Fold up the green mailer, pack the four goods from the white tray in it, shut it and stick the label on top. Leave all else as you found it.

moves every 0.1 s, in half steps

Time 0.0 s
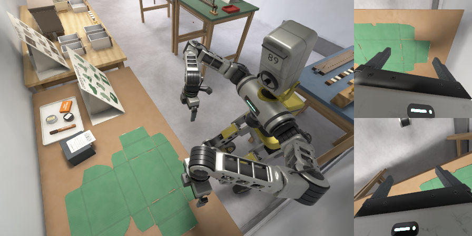C552 R523669390500600500529500404110e528624462 L521654292500600500529500404110e590614282

hold
B500500497
B501500489
B502500477
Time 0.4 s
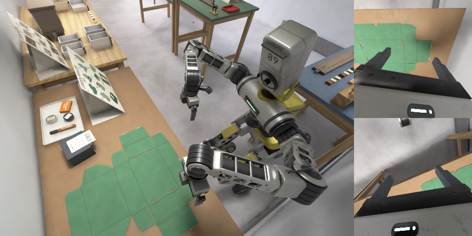C552 R522669391500600500528500404110e528624463 L519654293500600500528500404110e589614283

L498500502 B502500465
R500500502 B503500455
B503500446
B504500438
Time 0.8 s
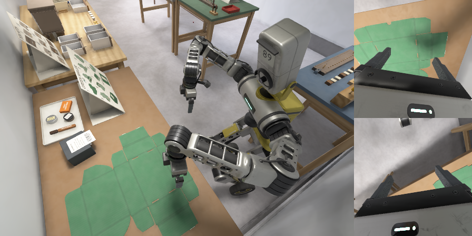C552 R522669404500600500515500401110e537624474 L506654307500600500515500401110e574614288

R500500502 L500500502 B505500431
L498500502 B505499427
B505499423
B505500421
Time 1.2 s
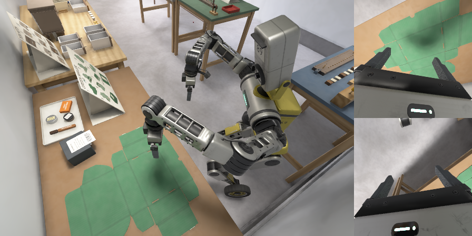C552 R525669429500600500491500400110e555624491 L486654339500600500491500400110e550614301

B505500422
B505500424
B505499427
B505500432
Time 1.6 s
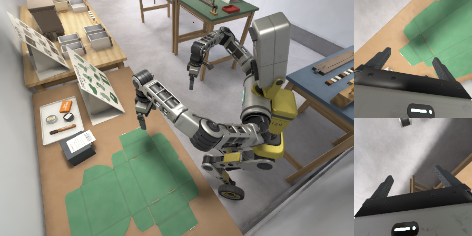C552 R534669450500600500468500405110e577624504 L475654371500600500469500405110e528614320

B504500440
B503500448
B503499457
L500500498 B502500467
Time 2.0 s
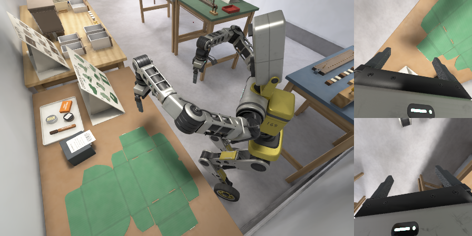C552 R542669462500600500455500411110e594624509 L472654393500600500455500411110e516614336

R498500498 B501500479
L500500496 B501500491
B506500498
L500500498 B518500500
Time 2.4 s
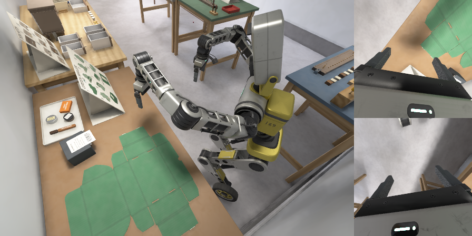C552 R543669464500600500452500412110e597624511 L471654396500600500452500412110e513614340

B532500500
B545500500
B554500500
B559500499
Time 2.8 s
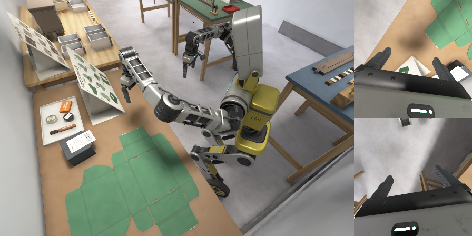C552 R524669474500600500452500412110e581624519 L452654406500600500452500412110e498614348

B559500499
B555500500
B548500500
B537500500
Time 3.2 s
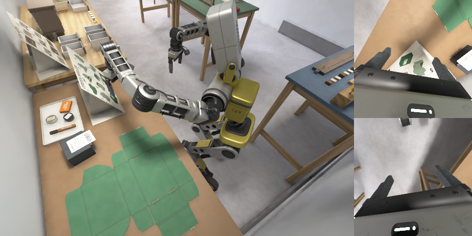C552 R504669485500600500452500412110e560624530 L432654418500600500452500412110e477614360

B523500500
hold
R502498498 B500500505
B499500513
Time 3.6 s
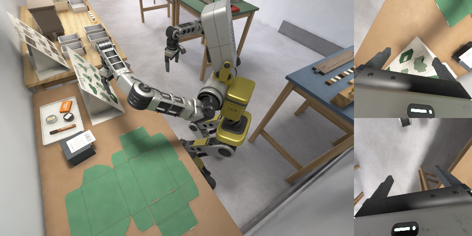C552 R500669487500600500453500412110e555624533 L429654419500600500453500412110e472614363

B500500522
B502500530
R500500498 L500500498 B502500539
L500500498 B503500547
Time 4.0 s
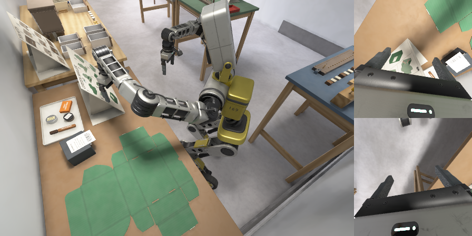C552 R493669479500600500462500407110e544624531 L429654403500600500462500407110e477614354

B503500554
L500500498 B503500560
B503500566
B503500571
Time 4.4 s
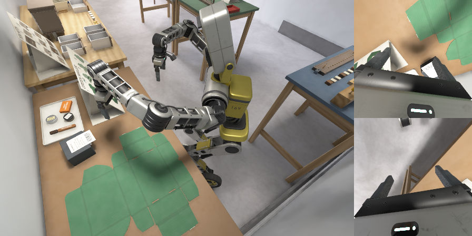C552 R482669463500600500480500402110e523624525 L433654377500600500480500402110e488615338

B504500575
B504500579
R498500498 B504501581
B504501582
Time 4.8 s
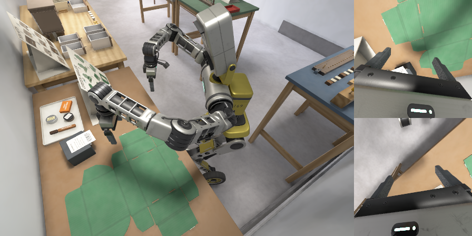C552 R472669440500600500504500400110e498624510 L445654345500600500504500400110e508615321

L502500498 B504500583
B503500582
B503500581
B503501578
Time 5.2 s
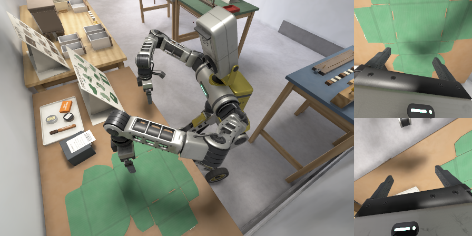C552 R468669415500600500528500404110e476624489 L466654316500600500528500404110e532615308

B504500575
B504500570
R500500502 L498500502 B503500566
B502500560
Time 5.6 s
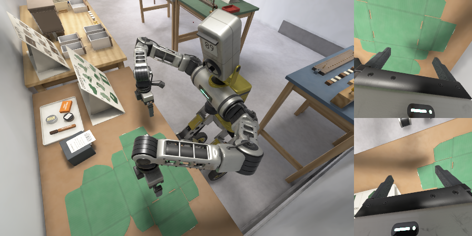C552 R469669394500600500548500412110e461624467 L487654297500600500548500412110e555615302

B502500553
B502500546
B502500538
R500500502 B502500530
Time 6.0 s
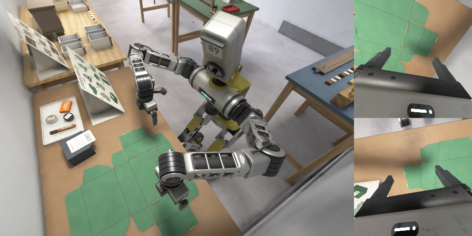C552 R472669382500600500558500418110e455624451 L502654288500600500558500418110e571615301

L498498500 B501500521
B500500513
L498500502
hold
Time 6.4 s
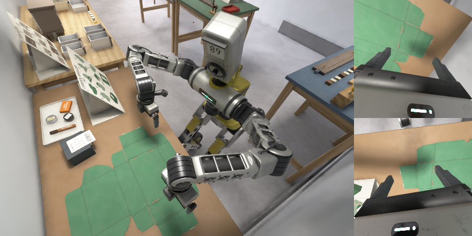C552 R474669378500600500561500421110e453624446 L507654285500600500561500421110e575614301

hold
hold
R500508468496502504500 L490516504518480510479
R498518434494504510497 L478534510536460520460
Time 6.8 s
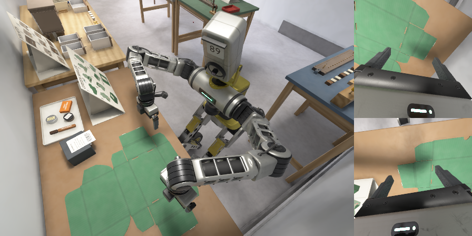C552 R473669376499600499561500421110e453624444 L506655286497600505565505425110e575616300

R498522418494504512500 L474542508544452524460
R498520422492504512500 L472538510544452526465
R496522424490504512500 L472534510542454526500
R496522422490506512500 L472536506542454524479
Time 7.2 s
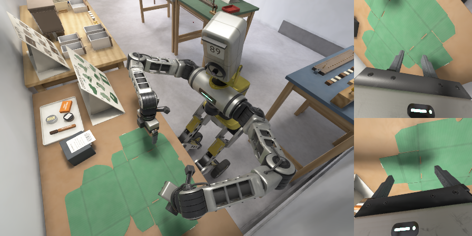C552 R473674359490599494558501419107e456625430 L500664288473591531583538459046e581626295

R498520420490506512500 L472534504544452524500
R498520420492504512496 L470532502544452526483e544542486
R498520422492504512500 L470530498542454526500
R498520422490504512500 L470530496542454522495
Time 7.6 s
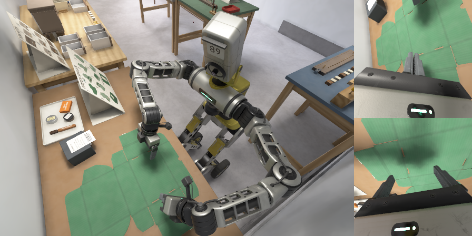C552 R472679339480597488555501416103e462626417 L493672288442568544579560511000e590635292

R496520422490504512500 L472532496550462512500
R496520422490504512500 L472536494558470500500
R496520422492504512500 L470536490562476494500
R498524426492504512497 L470534490562478492500
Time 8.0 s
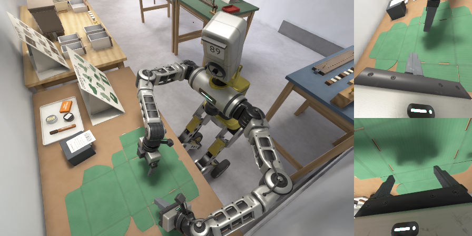C552 R471683325472595484552501415103e470630404 L487678287432550553573549547000e588644291

R498540442492504508500 L468532486564478492500
R498554464494502506500 L468532484564478492500
R498552482 L468532482562480492500
R500540494 L470530482558482492500
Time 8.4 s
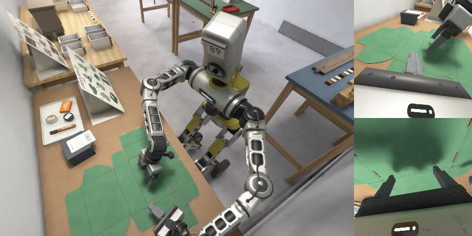C552 R471694316468593481551500414100e475636397 L480686283425525561564510576000e578655292

R498522500 L480518490536488494500
hold
hold
R500500500 L500502500500500500500
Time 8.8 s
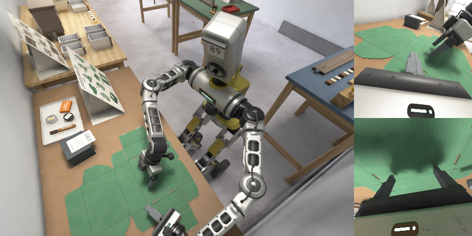C552 R471696316468593481551500414100e475638397 L478687282423520560562500579000e575659293

hold
L500500500
R500502500
R500512500
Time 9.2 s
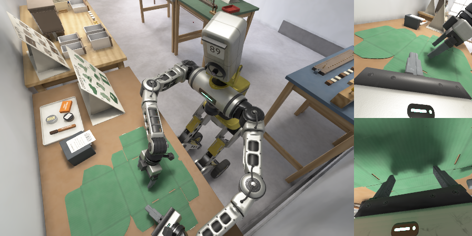C552 R471696316468593481551500414100e475638397 L478687282423520561562500579000e575659293

R500524502
R500528502
R502526502
R508520514
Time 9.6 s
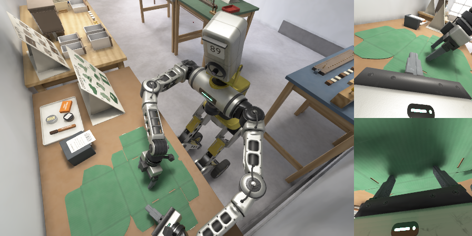C552 R471699316467592480551500414100e475639397 L478687282423520561562500579000e575659293

R516520526
R522520536
R524522540
R524520540e482494518
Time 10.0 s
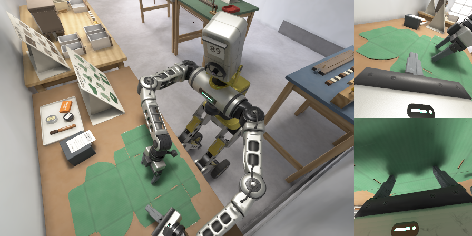C552 R474699322466592480551500414099e471637400 L478687282423520561562500579000e575659293

R524522540e484492518
R524522538
R524522540
R524522540
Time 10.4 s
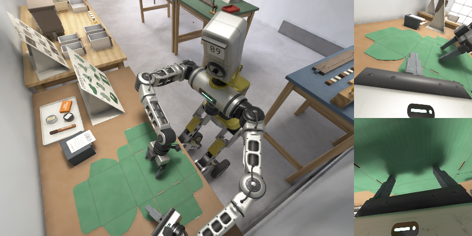C552 R478699329466592480551500414100e469634404 L478687282423520561562500579000e575659293

R524522540
R524522542
R524522542
R524520540
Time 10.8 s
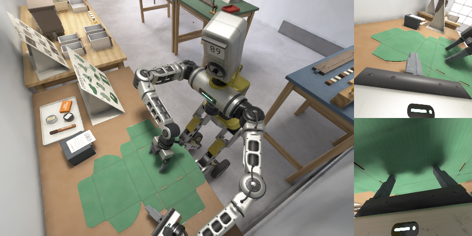C552 R482699336465591479551500414100e466632407 L478687282423520561562500579000e575659293

R522522538
R516522526
hold
hold
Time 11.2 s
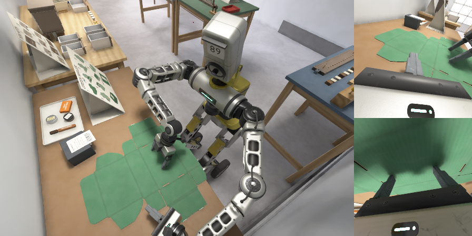C552 R484699339466592480551500414100e465631409 L478687282423520561562500579000e575659293

hold
R512520522
R520520534
R522520540
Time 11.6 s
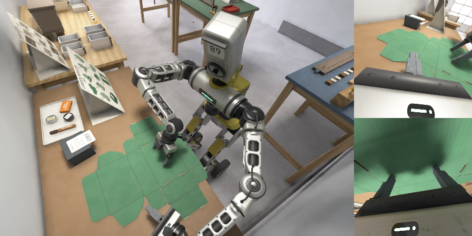C552 R486699342466592480551500414099e465631410 L478687282423520561562500579000e575659293

R522520542
R522520542
R520518538
R514508528
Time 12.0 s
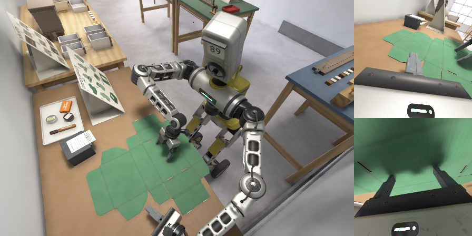C552 R489699348466592480551500414100e463629413 L478687282423520561562500579000e575659293

R512494520504502494479
R536482534508502486500
R566472556514500476469
R588484576518500470500
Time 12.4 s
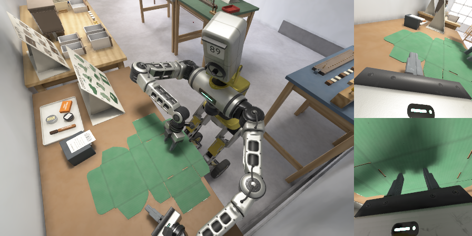C552 R497696356475596485550500414051e462628415 L478687282423520561562500579000e575659293

R598500586520500468479e494506506
R596506584520500468500e494512502
R584506572518500472500e494514500
R550504544512500482500
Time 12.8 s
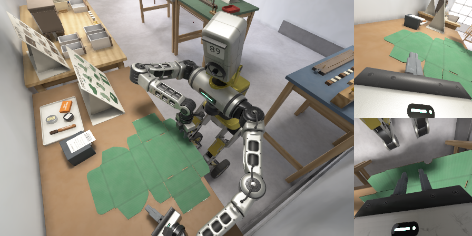C552 R517696373497600498550500414030e461630416 L478687282423520561562500579000e575659293

R518502516
hold
hold
R498514504
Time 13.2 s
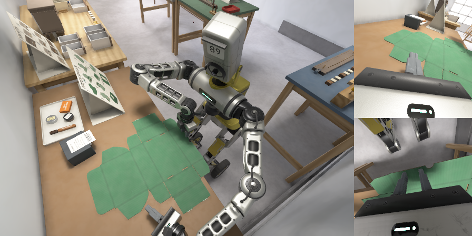C552 R519697375500600500550500414030e461630416 L478687282423520561562500579000e575659293

R496526510
R496524508
R498516502
R500512500
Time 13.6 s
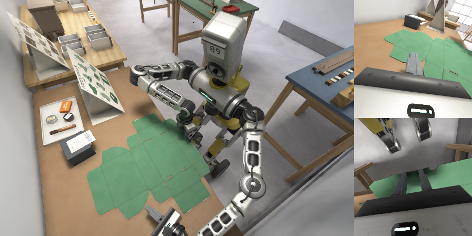C552 R519701376500600500550500414030e460633416 L478687282423520561562500579000e575659293

R498516500
R498518500
R500518500
R500514500
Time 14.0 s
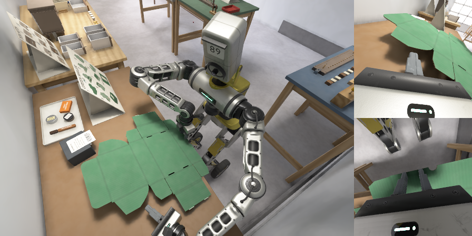C552 R519704376500600500550500414030e460634416 L478687282423520561562500579000e575659293

hold
hold
hold
L478502522502506504500
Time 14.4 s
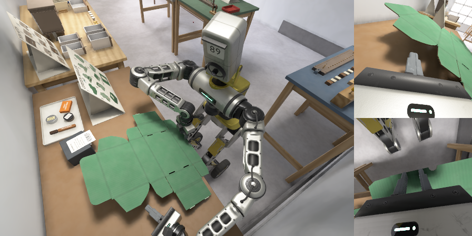C552 R519704376500600500550500414030e460635416 L477687282423520561562500578000e575659293

L456504544504512506500e450508514
L446506554506514506500
R500502500 L446502552506514506500
R500500500 L448504552506514506500
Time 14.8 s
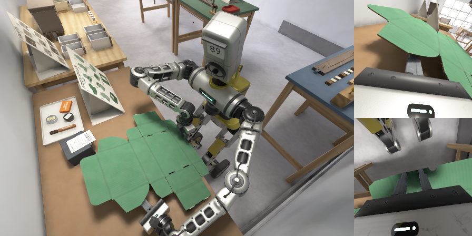C552 R519704376500600500550500414030e460634416 L468688292428514568569500572000e562662297

R500496500 L452504550506514506500
R500492500 L470502530
R498490498 L488500512
R498488498
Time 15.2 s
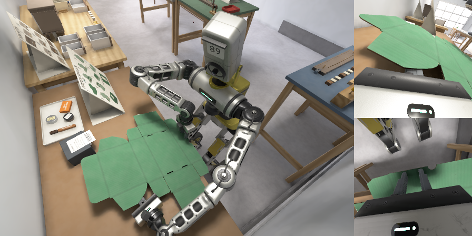C552 R519702376500600500550500414030e460634416 L461688300433511573574500568000e553665303

R500486500
R500482500
R498472498496500504509
R490448482484498524500
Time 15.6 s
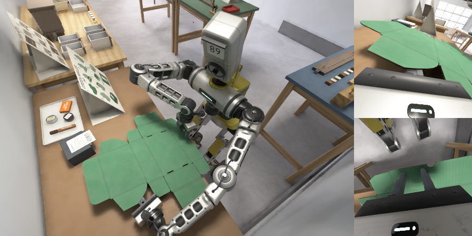C552 R518698376499600499550500414040e460631417 L461688299433511573573500568000e553665303

R478428464472496546515
R462442442464494556500
R446470428462492558514
R436488422462490556500
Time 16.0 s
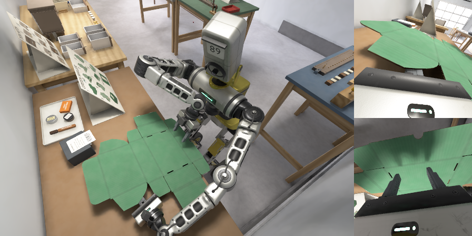C552 R509686363458587472555500417069e470616411 L461688299433511573573500568000e553665303

R434500422464488554500
R442538440472492540500
R456574462482496522500
R476578482492498510500
